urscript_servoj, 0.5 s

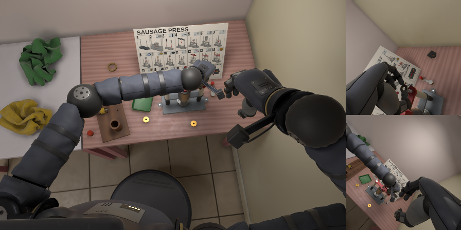R joints 112 68 -63 120 105 -93 30, 401 -240 1351, 0 0 -100, 88 48 0, 33, tips 15 23 125, 24 71 125, 6 71 125, -10 41 66, -22 39 59. L joints 79 -10 -94 59 52 -58 55, 602 -186 997, 0 0 -100, -91 42 0, 7, tips 18 -31 107, 18 -61 108, 7 -45 63, -10 -42 56, -22 -42 51. Torso joints 800. Base. Camera 208 -124 1869, 26 4 -96, 15 -99 0
servoj([1.9606, 1.1808, -1.1067, 2.0861, 1.8303, -1.6227, 0.5177]) # right
rq_move(168) # right
set_thumb([0.015, 0.023, 0.125]) # right
set_index([0.024, 0.071, 0.125]) # right
set_middle([0.006, 0.071, 0.125]) # right
set_ring([-0.010, 0.041, 0.066]) # right
set_little([-0.022, 0.039, 0.059]) # right
servoj([1.3771, -0.1675, -1.6462, 1.0213, 0.9128, -1.0099, 0.9548]) # left
rq_move(236) # left
set_thumb([0.018, -0.031, 0.107]) # left
set_index([0.018, -0.061, 0.108]) # left
set_middle([0.007, -0.045, 0.063]) # left
set_ring([-0.010, -0.042, 0.056]) # left
set_little([-0.022, -0.042, 0.051]) # left
set_torso([0.800])
set_base([0.000, 0.000, 0.0000])

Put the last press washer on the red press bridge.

servoj([1.9632, 1.1773, -1.1059, 2.0810, 1.8316, -1.6263, 0.5175]) # right
set_thumb([0.015, 0.022, 0.125]) # right
set_index([0.024, 0.072, 0.125]) # right
set_ring([-0.010, 0.041, 0.065]) # right
set_little([-0.021, 0.039, 0.059]) # right
servoj([1.3307, -0.1693, -1.6256, 1.0046, 0.8545, -1.0009, 0.9470]) # left
rq_move(255) # left
set_thumb([0.017, -0.035, 0.104]) # left
set_index([0.019, -0.055, 0.105]) # left
set_middle([0.007, -0.044, 0.063]) # left
set_ring([-0.011, -0.042, 0.057]) # left
set_little([-0.022, -0.042, 0.050]) # left
set_torso([0.798])
set_base([0.000, 0.000, 0.0001])
